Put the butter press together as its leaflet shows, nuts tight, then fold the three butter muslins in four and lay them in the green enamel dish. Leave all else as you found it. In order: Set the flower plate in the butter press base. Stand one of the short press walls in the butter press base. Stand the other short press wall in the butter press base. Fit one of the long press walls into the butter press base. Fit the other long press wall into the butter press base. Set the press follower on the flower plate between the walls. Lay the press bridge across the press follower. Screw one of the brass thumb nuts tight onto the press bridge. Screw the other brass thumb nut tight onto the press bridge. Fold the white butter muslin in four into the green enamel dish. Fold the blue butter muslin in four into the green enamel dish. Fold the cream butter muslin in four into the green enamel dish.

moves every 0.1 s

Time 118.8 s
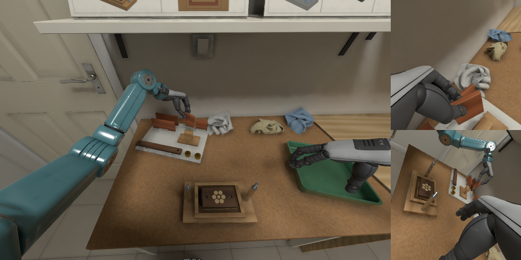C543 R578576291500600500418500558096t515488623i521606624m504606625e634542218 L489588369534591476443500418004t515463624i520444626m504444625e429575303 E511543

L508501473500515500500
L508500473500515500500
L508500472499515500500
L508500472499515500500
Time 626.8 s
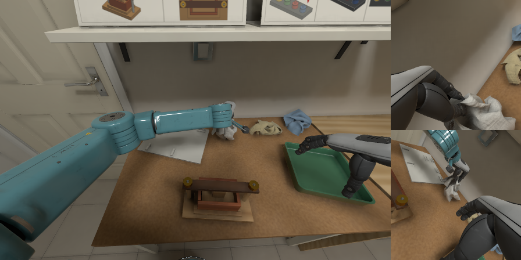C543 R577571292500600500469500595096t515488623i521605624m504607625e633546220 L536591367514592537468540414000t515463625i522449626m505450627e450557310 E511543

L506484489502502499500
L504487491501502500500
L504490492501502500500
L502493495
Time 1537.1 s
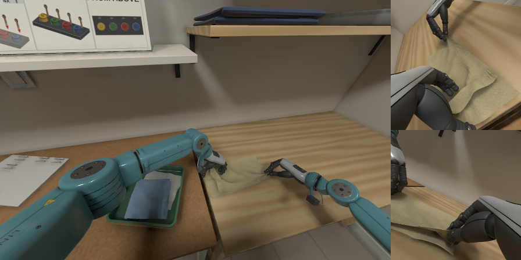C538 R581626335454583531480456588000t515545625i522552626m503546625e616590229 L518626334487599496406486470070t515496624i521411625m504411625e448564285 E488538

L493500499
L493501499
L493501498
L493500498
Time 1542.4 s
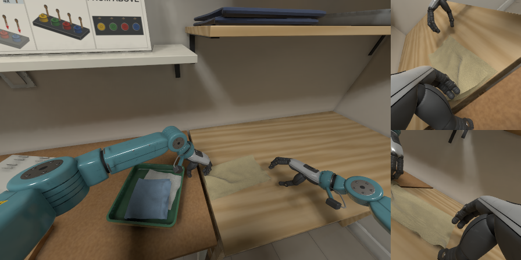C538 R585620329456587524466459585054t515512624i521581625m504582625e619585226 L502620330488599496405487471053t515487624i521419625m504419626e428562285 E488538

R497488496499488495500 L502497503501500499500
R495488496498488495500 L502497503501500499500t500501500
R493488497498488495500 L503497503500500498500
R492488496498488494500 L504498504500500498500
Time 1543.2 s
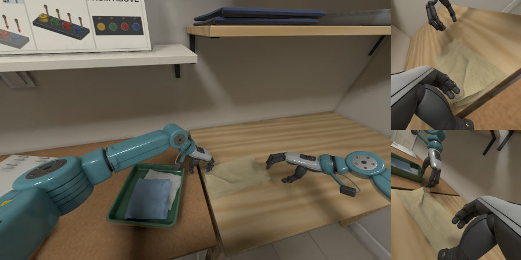C538 R579611325466594505432471568054t515512624i521581625m504582625e626575237 L504619334492600497405492470054t515488624i521419625m504419626e430562285 E488538

R488495498498488494500 L503499504500500499500
R488497498499488495500 L504499504500500499500
R487498498500487496500e505486517 L504499503501500498500
R486499498501487496500 L504499503
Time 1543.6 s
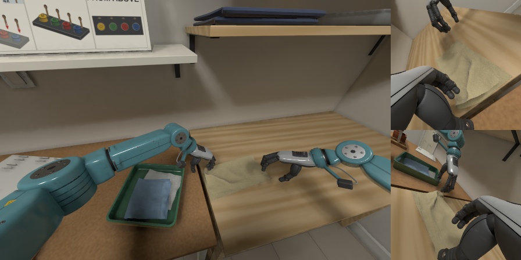C538 R574609324473596499419477554054t515512624i521581625m504582625e629569245 L506618335494600498405494470054t515488624i521419625m504419626e431563285 E488538

R484500499502487496500 L504499503
R482500499502487496500 L505499503500500499500
R481500499502488496500 L504499503
R479500499502488496500 L504500502500501498500
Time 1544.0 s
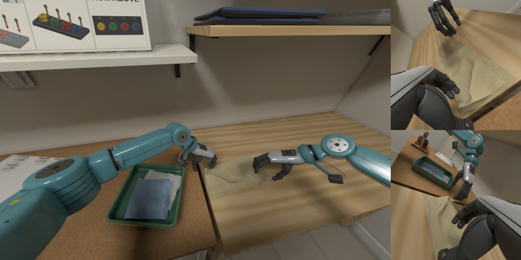C538 R566610323479598497409482537054t515512624i521581625m504582625e630564253 L508618336495600498405495471054t515488624i521419625m504419626e433563285 E488538

R478500500502487496500 L505500502501501498500
R478500500503487496500 L505500503
R477500500503488497500 L505499503
R476500499502488497500 L505499503500500499500
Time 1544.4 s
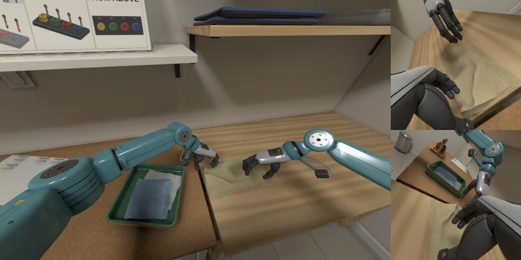C538 R557610323485599498403486519054t515512624i521581625m504582625e627566262 L510618337497600499404497471054t515488624i521419625m504419626e435563285 E488538

R475500500502487496500 L505499503500500498500
R475501500502487496500 L505500502
R475500499502487496500 L504500502501500499500
R476500499502487496500 L504500502501501499500
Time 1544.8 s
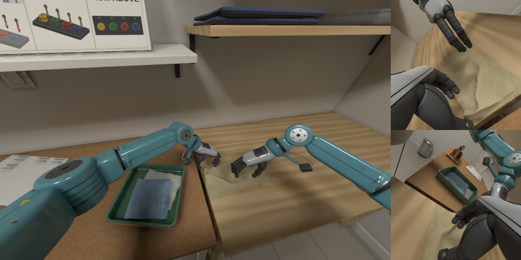C538 R546610323492600499400492499054t515512624i521581625m504582625e619574271 L512617339499600500404499471054t515488624i521419625m504419626e437563285 E488538

R477501499502489496500 L504500501
R478502498501491497500 L504501501500500499500
R478504498501492498500 L503501501
R478506498500494499500 L502502501
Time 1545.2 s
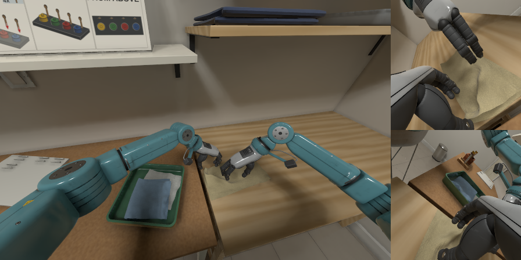C538 R537611322497600500401497485054t515512624i521581625m504582625e611579279 L514618339500600500404500472054t515488624i521419625m504419626e439564285 E488538

R479509498500495499500 L502502502
R480511498500495499500 L502503502
R481511498501495499500 L502503501
R483510498501495499500 L502503500
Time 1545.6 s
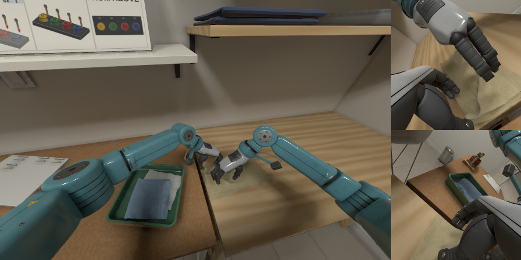C538 R529616321498600500402498478054t515512624i521581625m504582625e604583283 L515619339500600500404500472054t515488624i521419625m504419626e441564285 E488538

R485509498500496499500 L502502500
R487509499500497499500 L502502501
R489508499500497499500 L501502501
R490507499500497499500 L500502501
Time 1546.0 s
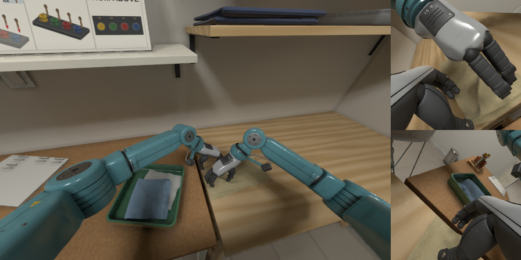C538 R523619320500600500404500473054t515512624i521581625m504582625e599585285 L515620340500600500404500472054t515488624i521419625m504419626e442565285 E488538

R492505499 L500502500
R494504499500499500500
L501501500
hold
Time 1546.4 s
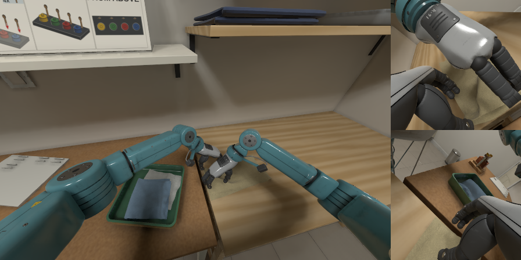C538 R521621320500600500404500472054t515512624i521581625m504582625e596587286 L515621340500600500404500472054t515488624i521419625m504419626e442565285 E488538

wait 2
R500501500 L500501500
R500503499 L501503500
R500505499 L502505500
R501506499 L502506499
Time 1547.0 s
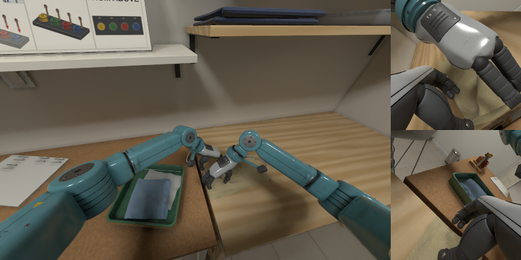C538 R521622320500600500404500472054t515512624i521581625m504582625e596587285 L516622340500600500404500472054t515488624i521419625m504419626e443566285 E488538

R501507500 L502507499
R501508500501500500500 L502508500
R500507499 L503507500
R501507499 L502507500
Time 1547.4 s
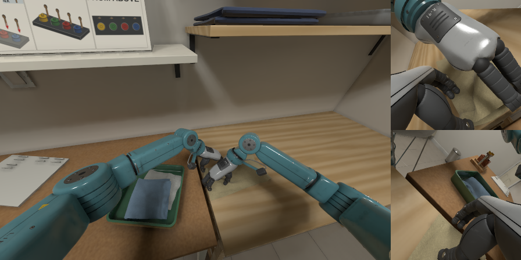C538 R522625320500600500404500472054t515512624i521581625m504582625e597588284 L517625340500600500404500472054t515488624i521419625m504419626e445567284 E488538

R501507499 L502507500
R501507500 L503507500
R500505500 L502505500
R500504499 L501504500
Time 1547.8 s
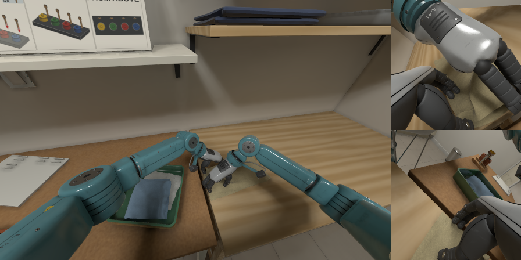C538 R522628320500600500404500472054t515512624i521581625m504582625e597589284 L518627340500600500404500472054t515488624i521419625m504419626e446568284 E488538

hold
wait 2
L500500500
R500501501 L500501500
R500503501 L500502500
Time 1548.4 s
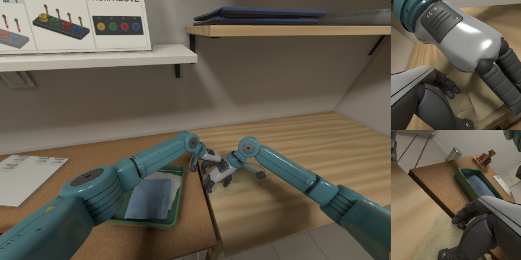C538 R522628320500600500404501472054t515512624i521581625m504582625e597589283 L518628340500600500404500472054t515488624i521419625m504419626e447569283 E488538

R500504500
R500504499 L500501500
Ri500501500 L500501500
R500504500 L500502500
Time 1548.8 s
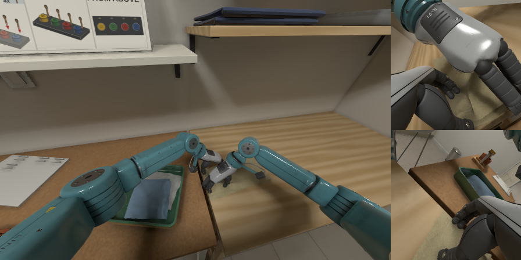C538 R522629320500600501404500472054t515512624i521580625m504581625e597589283 L518629340500600500404500472054t515488624i521419625m504419626e447569283 E488538

hold
Rm499500500 L500502500
R501503500t499501500i500502500 Lm500499500
L500502500
Rm500501501
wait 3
Rt500501501 L500502500500500500500m500498500
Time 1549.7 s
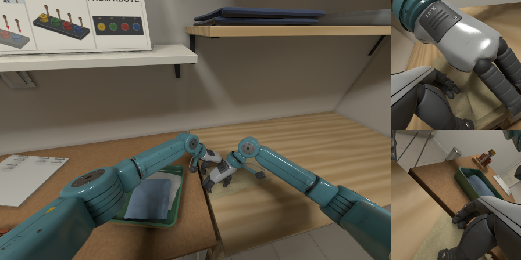C538 R522629320500600501404500472054t515512624i521582625m504581625e597589283 L518629340500600500404500472054t515488624i521419625m504419625e447569283 E488538

hold
L500503500
L500503500500500500500
Ri500499500
Lt501499500
Rt499500499 L499502500m500500501
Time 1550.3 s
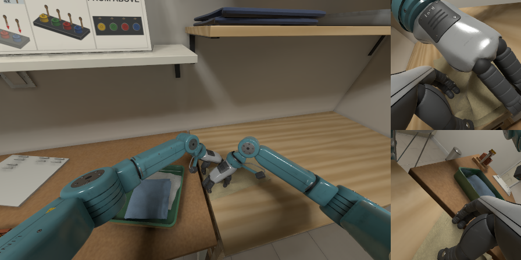C538 R522629320500600501404501472054t515513625i521581625m504581625e597589283 L518629340501600500404501472055t515488624i521419625m504418625e447569283 E488538

hold
R500503500 Li499500500
L500503500
Li500501500
Li501500500
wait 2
R501503500499500500500m500502500
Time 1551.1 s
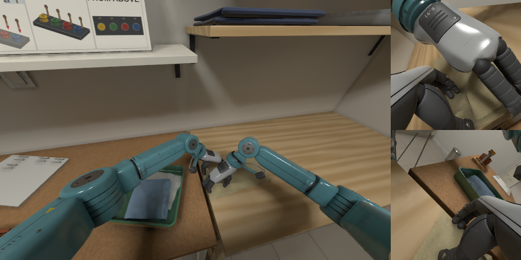C538 R522629320500600501404500472054t515512624i521581625m504581625e597589283 L518629340501600501404501472054t515488624i521419625m504419625e447569283 E488538

Lm501500500
R501503500500500501500
Rt501500500
R500504500t501500501 Lt500499500
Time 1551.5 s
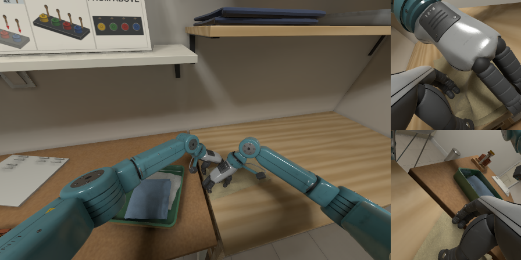C538 R522629320499600501404499472055t514512624i521581625m504582625e597589283 L518629340501600501404501472054t515488624i521419625m505419625e447569283 E488538

Rm500499500
hold
R501503500499500500500 Lm500499500
Li499500500
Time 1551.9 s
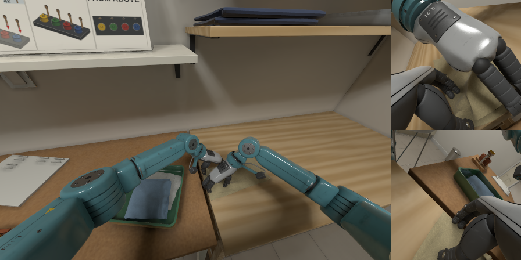C538 R522629320499600501404500472054t515512625i521581625m504582625e597589283 L518629340501600501404501472054t515488624i521419625m505419625e447569283 E488538

Lm499500500
hold
Rt501500500
hold
Rt500504500i500495500m500495500 L499502501t500495500i500505500m500505500
hold
Rt500505500i500495500m500495500 Lt500495500m500505500
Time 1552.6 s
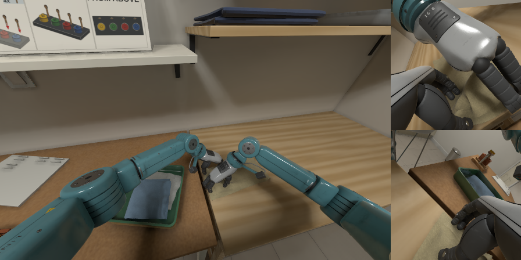C538 R522629320499600500404500472049t515513625i521577625m504577625e597589283 L518629340501600500404501472047t515484624i521422625m504423625e447569283 E488538

R500504500i500495500m500495500 L500503500t500496500i500505500m500505500
Ri500495500m500495500 Lt500496500i500505500m500505500
Rt500505500i500495500m500495500 Lt500496500i501505500m500505500
Ri500495500m500495500 Lt500496500i501505500m500505500
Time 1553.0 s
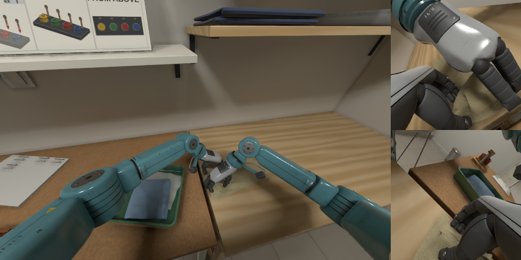C538 R522629320500600501404500472043t515514625i521571625m504572625e597589283 L518629340501600500404501472039t515482624i521427625m504428625e447569283 E488538

R500503500t500506500i500495500m500495500 Lt500495500i500505500m500505500
Ri500495500m500495500 Li500505500m500505500
Rt500507500i500495500m500495500 Lt500495500i500505500m500505500
Rt500507500i500495500m500495500 Lt500495500i500505500m500505500
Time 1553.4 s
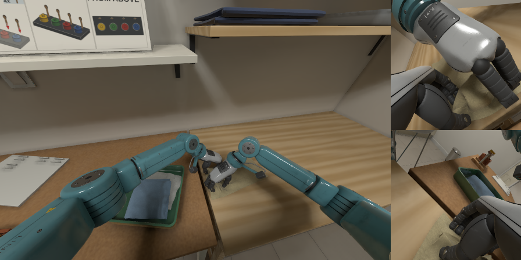C538 R522629320500600500404500472033t515517625i521565625m504565625e597589283 L518629340501600500404501472030t515478625i521432626m504434625e447569283 E488538

Rt501507500i500495500m500495500 Lt500495500i500505500m500505500
Rt501508499i500495500m500495500 L499502500t500494500i500506500m500505500
R500504499t501508499i500495500m500495500 Lt500494500i500506500m500505500
Rt500508500i500494500m500495500 L499503501t500494500i500506500m500505500
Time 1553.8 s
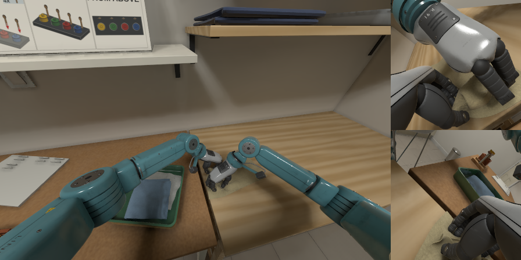C538 R522629320499600500404500472021t515523624i521559626m504559625e597589283 L518629340501600500404501472018t515472625i521438626m504440625e447569283 E488538

Ri500494500m500495500 Lt500494500i500506500m500505500
R500503500t500507500i500494500m500495500 Lt500494500i500507500m500505500
Rt501508500i500494500m500494500 Lt500494500i500507500m500505500
Rt501509499i500494499m500494499 L498503500t500493500i500507500m500505500
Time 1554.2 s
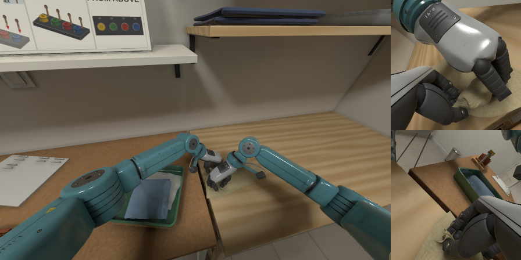C538 R522629320499600500404500472009t515529625i521553626m504553626e597589283 L518629340501600500404501472007t515467625i521444627m504446626e447569283 E488538

Rt501508499i500493498m500494499 Lt500493500i500508499m500506500
Rt500508500m500495500 Lt500492499i500509498m500506500
Rm500496500 Lt500493498i499506498m500502499
Rt501509498i499496499m500498499 Lt501481494i498513495m501506497
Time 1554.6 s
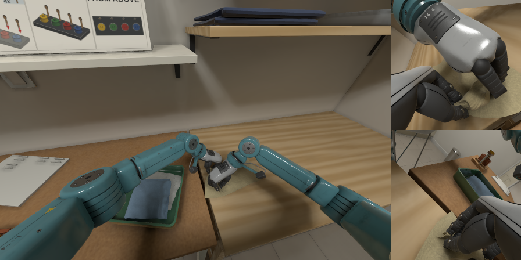C538 R522629320499600500404499472001t514533626i521549625m504549626e597589283 L518629340501600501404501472003t515467626i522449626m504449626e447569283 E488538

Rt502522492i498487495m501493496 L498503501t503469488i497519492m501509495
Rt504532486i497480490m501489494 Lt504462483i497523489m501512494
Rt505534485i498479489m501488494
Rt505534485
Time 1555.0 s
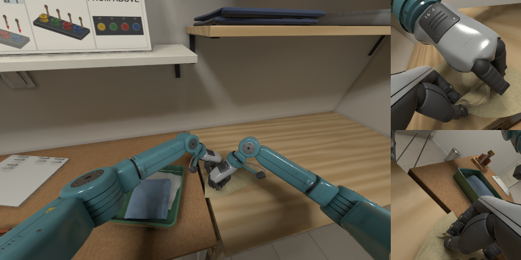C538 R522629320499600500404499472000t515533625i521547625m506548626e597589283 L518629340501600500404501472000t516465626i521451625m502451625e447569283 E488538

hold
hold
hold
Rt505534485m500488493
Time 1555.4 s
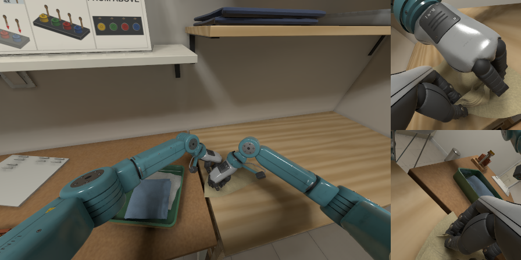C538 R522629320499600500404499472000t514534625i522547625m505549626e597589283 L518629340501600501404501472000t516465626i521451625m502451625e447569283 E488538

hold
hold
hold
hold
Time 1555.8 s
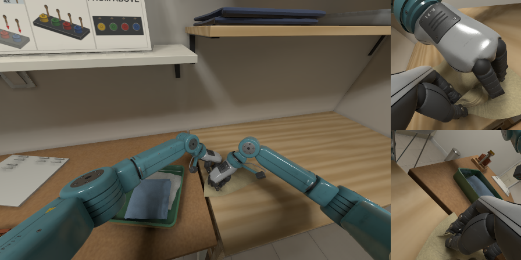C538 R522629320499600500404499472000t513535625i522547625m502548626e597589283 L518629340501600501404501472000t516465626i521451625m502451625e447569283 E488538

hold
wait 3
Rt507532486
Rt506523491i498489495m502495496 Lt502474489i498512494m502503497
Rt504500498i500514502m501513500 Lt500498498i500491501m501486501
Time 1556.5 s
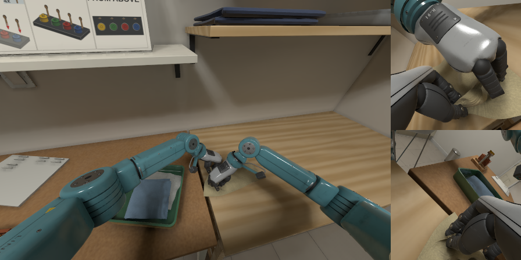C538 R522629320499600500404499472000t512536624i522547625m502548626e597589283 L518629340501600501404501472000t515464626i521450625m502450625e447569283 E488538

Rt503480500i500530501m500529500 Lt500520499i500475501m499471501
Rt503473501i500532501m501528501 Lt500527500i502469500m501475501
Rt502472500i498526499m502522499 Lt500525500i501470499m502481499
Rt502478499i497522497m503517498 Lt500511500i501478497m503483498
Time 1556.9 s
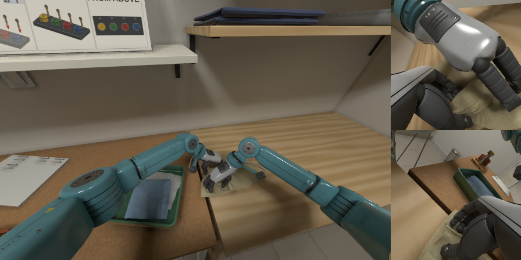C538 R522629320499600500404499472046t515517624i522577626m504577626e597589283 L518629340501600500404501472048t515486625i521422626m504423626e447569283 E488538

Rt501484498i497511498m501509498 Li500486497m502486498
Ri500502500m500502500 Li500496499
Rt500504501i501493502 Lt500500499i500505501m499502500
R500502500t500521501i501486501m499494501 Lt500499499i500508502m499507501
